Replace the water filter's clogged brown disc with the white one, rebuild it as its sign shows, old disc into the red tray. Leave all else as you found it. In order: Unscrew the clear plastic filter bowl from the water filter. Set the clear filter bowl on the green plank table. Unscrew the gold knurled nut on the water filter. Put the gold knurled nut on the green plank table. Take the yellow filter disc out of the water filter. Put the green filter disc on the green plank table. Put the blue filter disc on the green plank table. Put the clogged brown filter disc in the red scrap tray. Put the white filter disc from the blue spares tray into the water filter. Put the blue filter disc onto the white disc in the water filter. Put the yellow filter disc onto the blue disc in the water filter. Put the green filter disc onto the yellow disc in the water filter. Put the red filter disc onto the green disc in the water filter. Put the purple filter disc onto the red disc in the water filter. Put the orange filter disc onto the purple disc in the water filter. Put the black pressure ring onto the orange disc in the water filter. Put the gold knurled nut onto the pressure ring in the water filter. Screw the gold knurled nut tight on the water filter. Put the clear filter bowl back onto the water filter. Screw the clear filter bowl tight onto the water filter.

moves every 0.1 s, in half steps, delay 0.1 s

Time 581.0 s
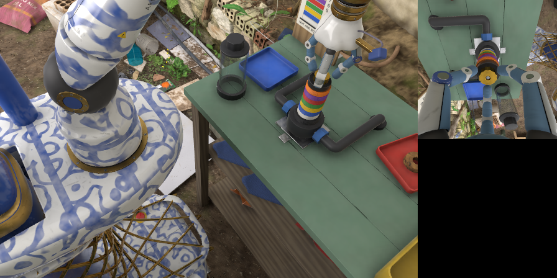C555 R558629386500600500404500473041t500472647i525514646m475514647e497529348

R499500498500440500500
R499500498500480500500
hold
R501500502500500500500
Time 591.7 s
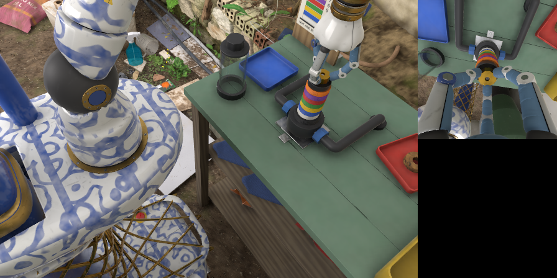C555 R558629386500600500529500404025t500480645i517510645m481510645e487528375

Rt500529482i465480471m536479471
Rt500530481i464479470m537479470
R498500501500504500500i463479468m538478468
R498500501500526500500t500531480i462478468m538478467
R500500500500542500500i462478466m539477466
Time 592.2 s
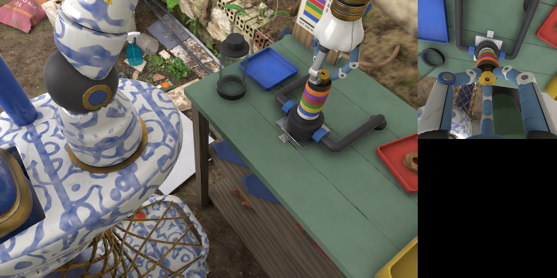C555 R558629386500600500526500403025t500480645i518510645m482511645e487528375

R500498500500532500500t500533478i460477464m540476464
hold
hold
hold
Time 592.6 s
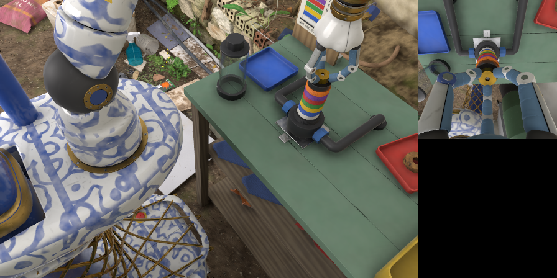C555 R558629386500600500507500400025t500480645i518510645m482511645e487528376

hold
hold
hold
R498498501
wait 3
R498498501500524500500
R498498501500546500500
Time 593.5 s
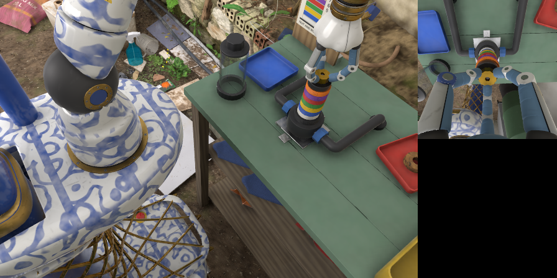C555 R558629386500600500501500400025t500480645i518510645m482511645e486528377

R499500502500534500500
hold
hold
R498500501502524499500
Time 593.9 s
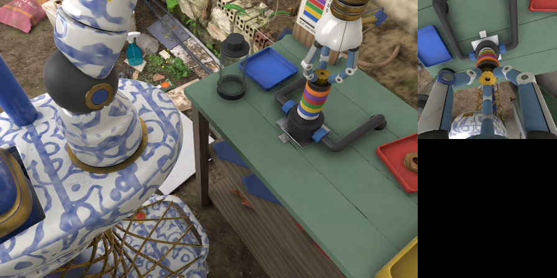C555 R558629386500600499486500401025t500480645i518510645m482511645e486528378

R498500501502546499500
R498498501500534500500
R499498502
hold
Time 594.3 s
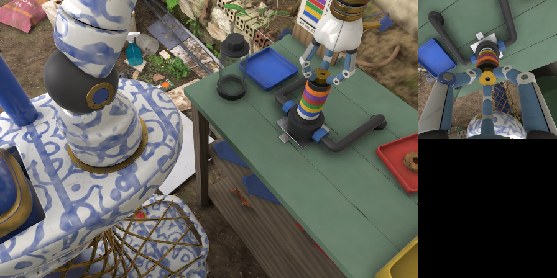C555 R558629386500600500464500407025t500480645i518509645m482511645e486529379

hold
R499498502500526500500
R498498501500546500500
R498500501500532500500
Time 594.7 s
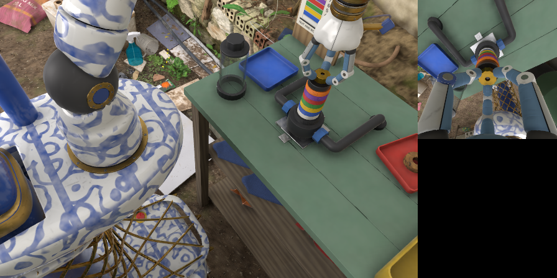C555 R558629386500600500449500414025t500480645i518509645m482511645e485529380

R499500502500512500500
hold
hold
R499498502500524500500t500532479i459478464m539475464
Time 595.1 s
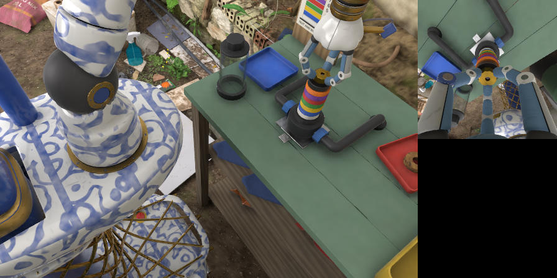C555 R558629386500600500444500417025t500480645i518509645m482511645e485529381

R499498502500544500500
R499500502500534500500
hold
hold
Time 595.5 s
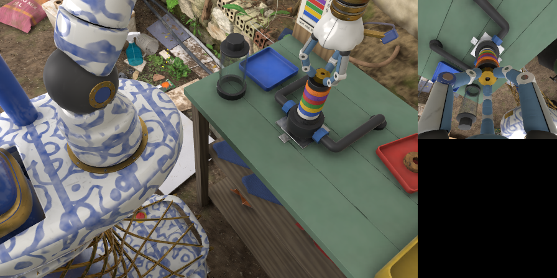C555 R558629386500600499428500431025t500480645i518510645m482510645e485530383

R499500502500524500500
R499498502502544499500
R499498502502534499500
hold
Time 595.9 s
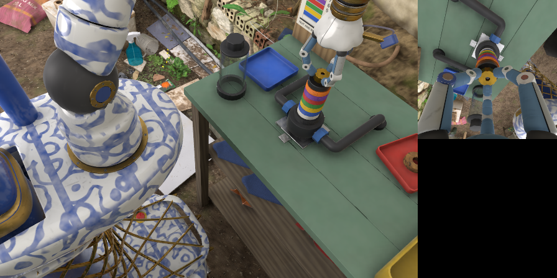C555 R558629386501600500415500447025t500480645i518510645m482510645e485530384

R499500502
hold
R499500502501504502500
R499500502501524502500
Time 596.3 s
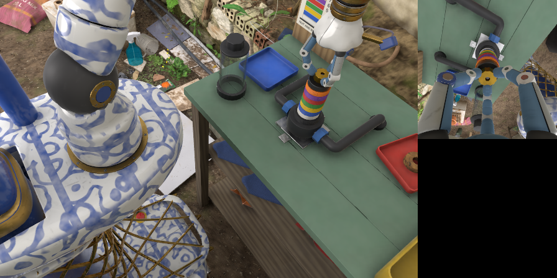C555 R558629386500600500414500449025t500480645i518510645m482510645e485531384

R499498502500542500500
R497498503500532500500
R497500503500512500500
R499500502
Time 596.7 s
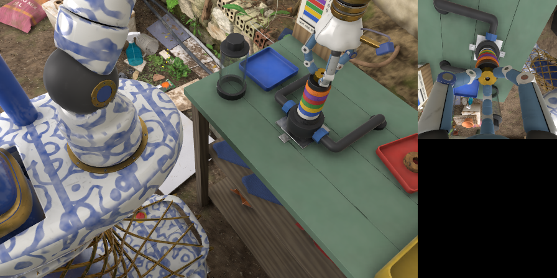C555 R558629386500600500405500468025t500480645i518510645m482510645e484531386

hold
R499500502500504500500
R499500502500524500500
R499500502500542500500
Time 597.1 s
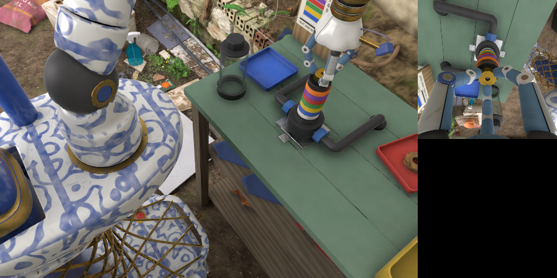C555 R558629386500600500403500475025t500480645i518510645m482510645e484532386

R499498502500532500500
hold
hold
Rt500526485i467482475m532480475
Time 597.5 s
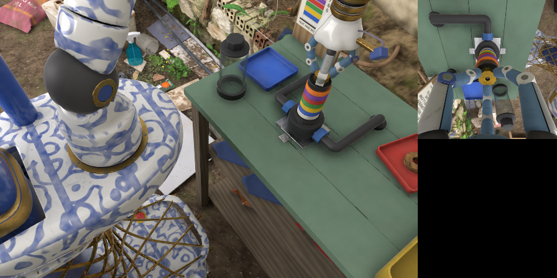C555 R558629386500600500401500489025t500480645i518510645m482510645e484532388

Rt500509496i487493494m512492494
Rt500499500i500500501m500500501
R499500502t500499500i501501500m499500500
R499500502t500499500m499501500
Rt500499499i500501499m498501499
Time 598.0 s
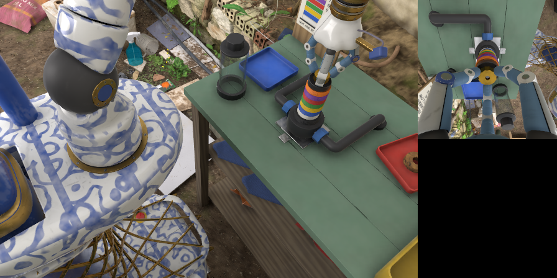C555 R558629386500600500401500489030t500477646i521510646m481511646e484532388

Rt500498499i501502499m497502499
Rt500498499
Rt500498500m498501500
R500500500500502500500t500499500
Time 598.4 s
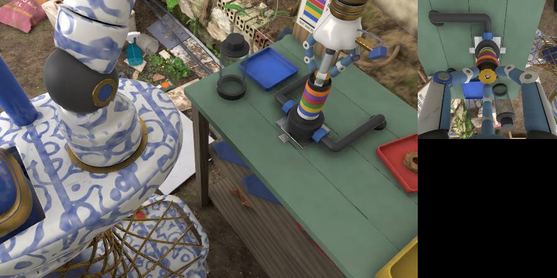C555 R558629386500600500401500489035t500475645i522512645m478513645e484532388

Rt500501500
Rt500499501i501501501m499501501
Rt500498501i502501501m498501501
Ri502502501
R500498500500492500500t500498501i502501501m498501501
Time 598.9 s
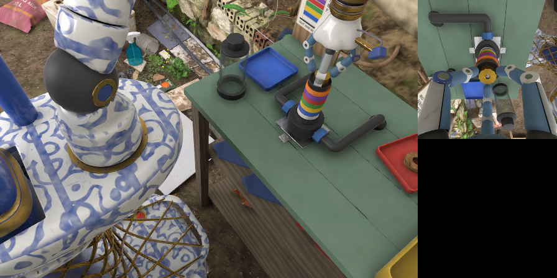C555 R558629386500600500401500490038t500473646i523513646m477514646e484532388

R500498500500454500500t500498501
R501500498500416500500
R501500498501398502500i501501500
R500500500501394502500
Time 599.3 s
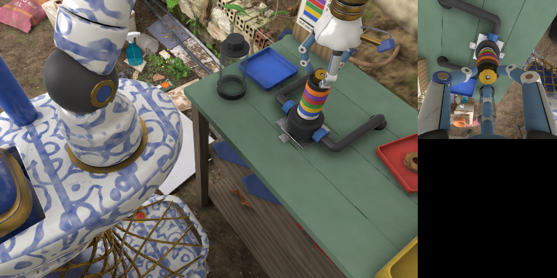C555 R558629386500600500419500441041t500471646i525514646m475514647e485530383

R500500500500394500500
R500500500500394500500
R500498500500392500500
R500498500500392500500
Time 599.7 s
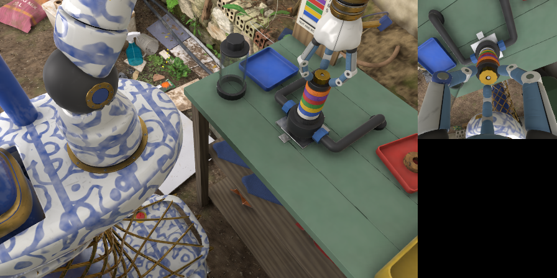C555 R558629386500600500487500401041t500471647i525515646m475514647e486528378

R499500498501394502500
R499500498501402502500
R500500500500440500500
R500500500500478500500
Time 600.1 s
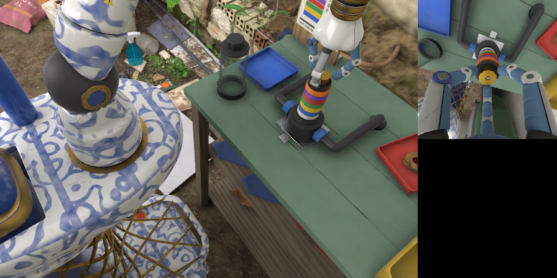C555 R558629386500600500550500414042t500471647i525515646m475514647e487527373

hold
hold
R500498500500496500500t500503500i498499500m502499500
R500498500500490500500t500508500i493496500m507496500
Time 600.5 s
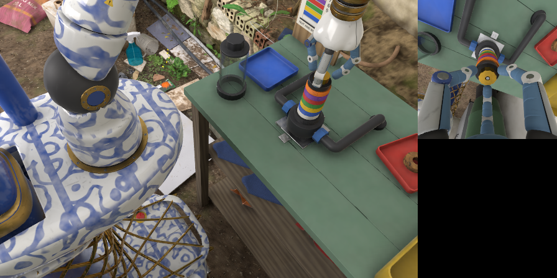C555 R558629386500600500553500415041t500472647i525515646m476514647e487527373

Rt500509500i492496500
R500500500t500510497i488493495m513493495
Rt500521489i473484483m528484482
R500500500500502500500t500526484i468481476m533480475
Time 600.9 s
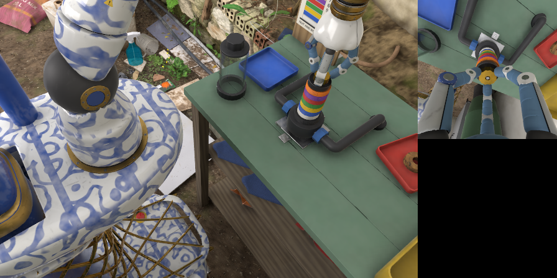C555 R558629386500600500556500417026t500480646i518511645m481511646e488527373

R500500500500518500500i470482478m532481476
R500498500500532500500t500524486m532481477
R500498500500532500500
R500500500500526500500t500523487m531481477
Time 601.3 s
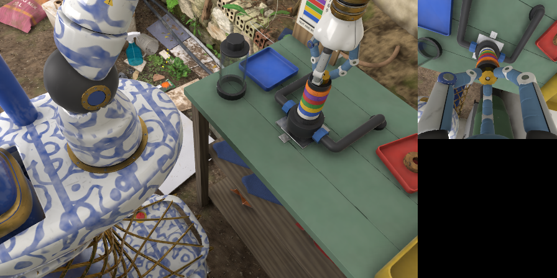C555 R558629386500600500540500408025t500481645i518511645m482511646e487528374

R500500500500520500500i470483479
R500500500500516500500
hold
hold
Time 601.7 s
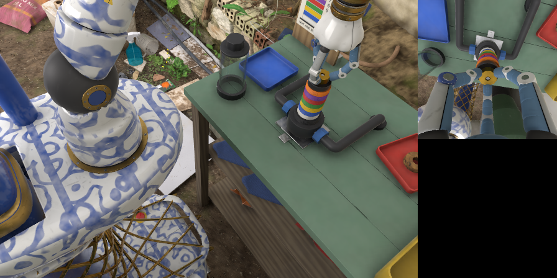C555 R558629386500600500529500404025t500481645i518511645m482511646e487528375

R498498501499524498500
R498498501499544498500
R500498500500534500500t500525485i468482476m533480474
Rt500528483i464480472m536478470
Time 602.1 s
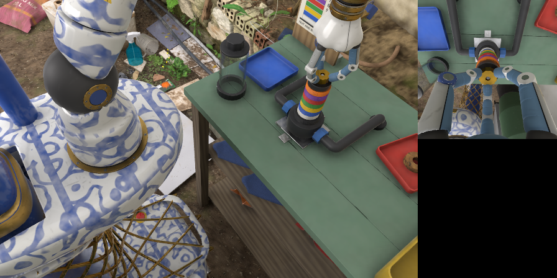C555 R558629386500600500508500400025t500481645i518511645m482511646e487528376

hold
Rt500523487i470483479m531481477
R500500500500504500500
R500500500500524500500
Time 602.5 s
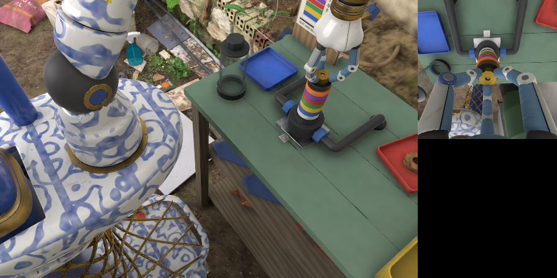C555 R558629386500600500506500400025t500481645i518511645m481511646e487528376

R498498501500542500500
R498498501500532500500t500525485i468481476m533480474
Rt500528483i465479472m537478470
Rt500531480i462478467m540477465
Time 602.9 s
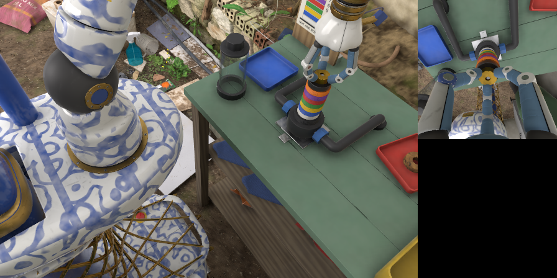C555 R558629386500600500485500401025t500481645i518511645m482511645e486529378

Rt500527484i466481474m535479472
R500498500500504500500t500523487i470483479m531481477
R500498500500524500500
R500500500500542500500
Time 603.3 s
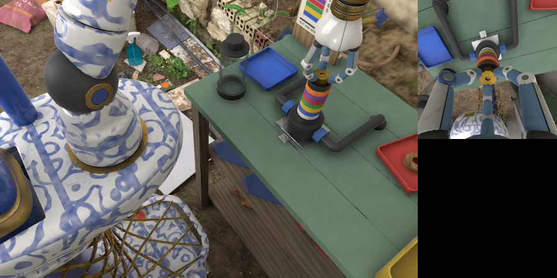C555 R558629386500600500478500403025t500481645i518511645m482511645e486529378

R498500501500532500500t500525486i468482477m533480475
Rt500528483i465480472m536478470
Rt500531479i461478466m539476464
Rt500532478i460477464m540476462
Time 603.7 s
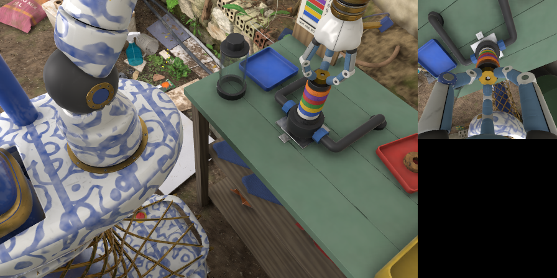C555 R558629386500600500464500407025t500481645i518511645m482511645e486529379

R498498501500504500500
R498498501500524500500
R498500501500542500500
R498500501500532500500
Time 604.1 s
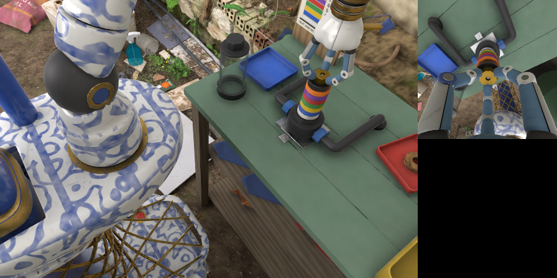C555 R558629386500600500449500414024t500481645i518510645m482511645e486529380

hold
hold
R498498501500524500500
R498498501500544500500
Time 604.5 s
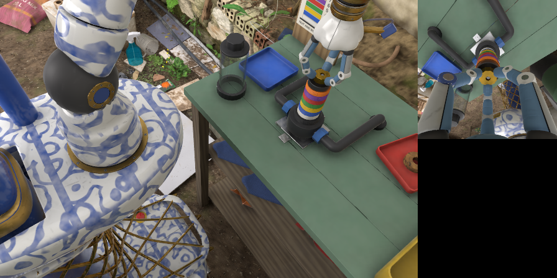C555 R558629386500600500439500421024t500481645i518510645m483511645e485530381

R498500501500534500500
hold
hold
R498498501500524500500i459479464m539475463
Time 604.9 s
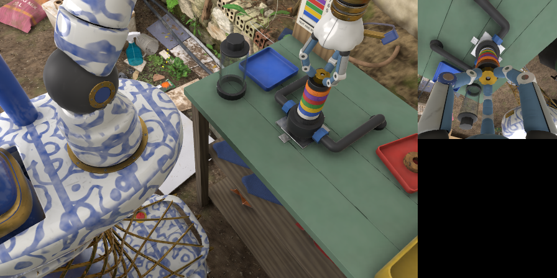C555 R558629386500600500427500431024t500481645i519510645m483511645e485530382

R498498501500544500500
R498500501500532500500
R498500501500512500500
hold
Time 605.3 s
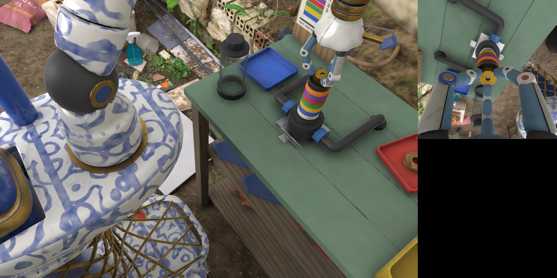C555 R558629386500600500414500449024t500481645i518511645m482511645e485531384

hold
R496500501500524500500
R497500503500544500500
R499498502500532500500
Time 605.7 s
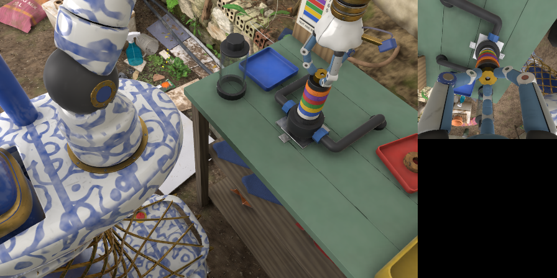C555 R558629386500600500407500464024t500481645i518511645m482510645e484531385

R499498502500512500500
hold
hold
R496500501500522500500
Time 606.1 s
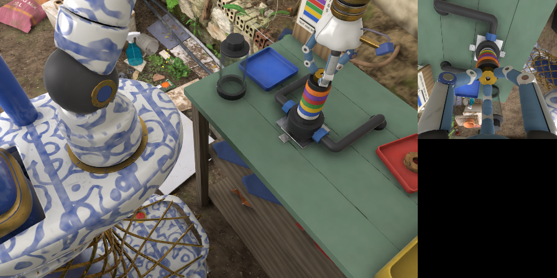C555 R558629386500600500405500469024t500481645i518511645m482511645e484531386

R496500501500544500500e495512526
R497498503500534500500
hold
hold
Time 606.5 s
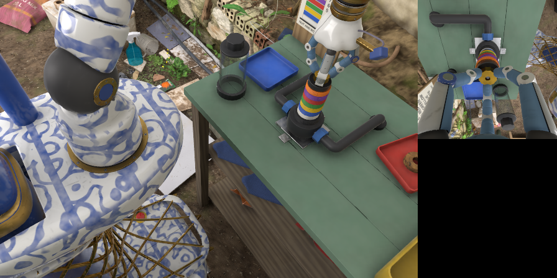C555 R558629386501600500400501490025t500481645i518511645m482510645e483533389

Rt500526485i467482476m533480475
Rt500509496i487493494m513492494
Rt500499500i500500501m500500501
Rt500499500i501501500m499500500
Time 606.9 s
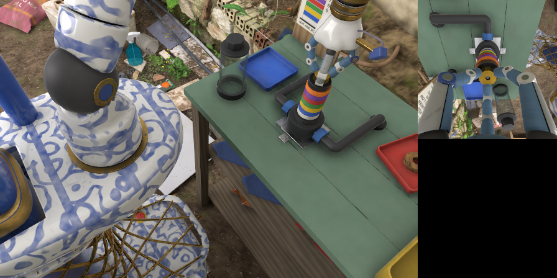C555 R558629386501600500400500490027t500479645i519510646m482511646e483533389

R499500502t500499500m498501500
Rt500499499i500502499m498501499
Rt500498499i501502499m497502499
Rt500498499i501502499
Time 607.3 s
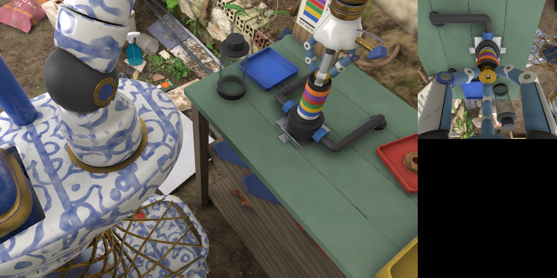C555 R558629386500600500401500490032t500476645i522512646m480512645e483533389

Ri501502499m498501500
Ri500501500
Rt500499501i501500501m499501501
Rt500498501i502500501m498501501
Rt500497501m498501501
Rt500497501i502501501m498501501
R500500500500492500500
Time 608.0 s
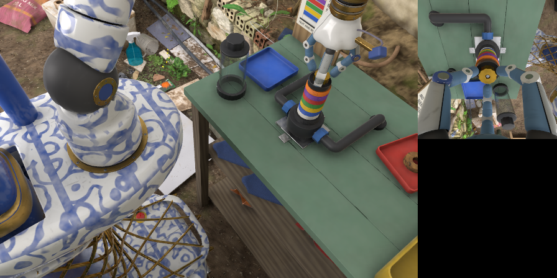C555 R558629386500600500401500490039t500473646i524514646m476514646e483533389

R500500500501456502500
R499500498501416502500
R501500498500396500500
R500498500500394500500
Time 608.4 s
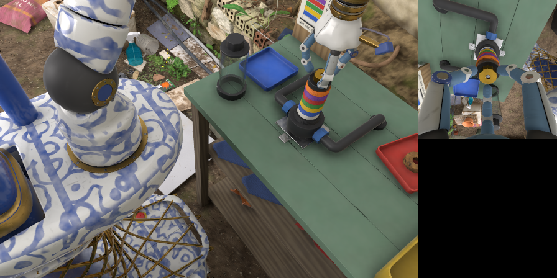C555 R558629386500600500414500449041t500471646i525514647m476514647e485531385

R500498500500394500500
R500500500500394500500
R500500500500394500500
R500498500500394500500
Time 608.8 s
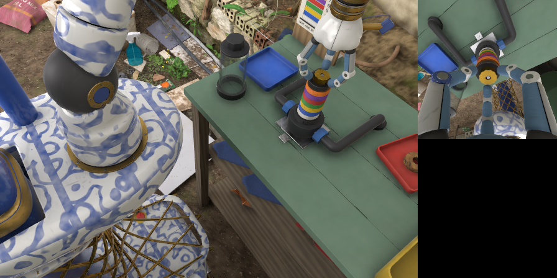C555 R558629386500600500477500403041t500471646i525514647m476514647e486529379

R499498498500394500500
R502500499501400502500
R502500499501440502500
R500500500500478500500
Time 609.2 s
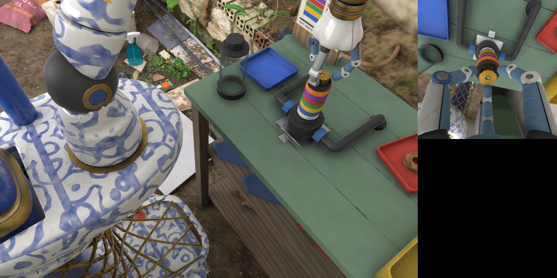C555 R558629386500600500548500412041t500471646i525514647m476514647e487528375

hold
hold
R500500500500496500500t500502500i498499500m502499500
R500500500500492500500t500508500i493496500m507496500
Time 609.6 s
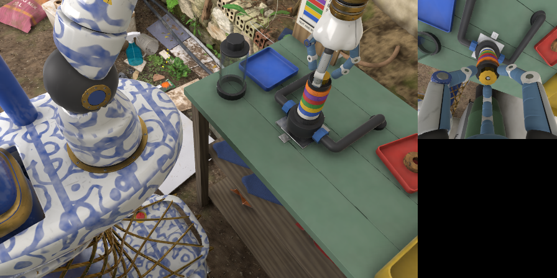C555 R558629386500600500552500415041t500471646i525514647m476514647e487527374

R500500500500494500500t500507500i495497500m505497500
Rt500509497i487492495m513492495
Rt500521489i472484482m528484482
R500498500500502500500t500525485i467481476m534481475
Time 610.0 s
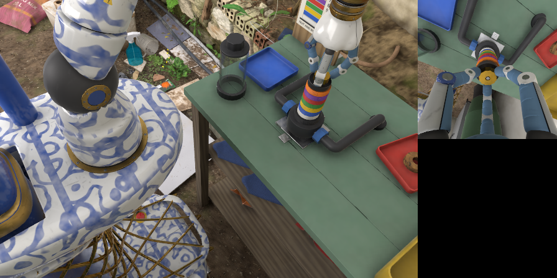C555 R558629386500600500556500417028t500479646i519511646m480511646e487527374

R500498500500516500500t500524487i469483478m532482477
R500498500500532500500t500523487
R500500500500534500500
R500500500500526500500t500524486i468482476m533481475
